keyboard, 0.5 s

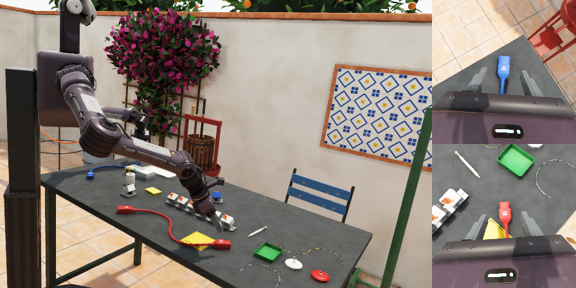R 67 562 1113, 54 83 10, 18 0 -98, 66. L -442 562 2082, -17 84 52, 95 0 31, 66. Base. Camera 660, 3 23 97, 99 -11 0

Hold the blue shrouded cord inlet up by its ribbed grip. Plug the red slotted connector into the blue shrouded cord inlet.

R> f5 L> f6 w1
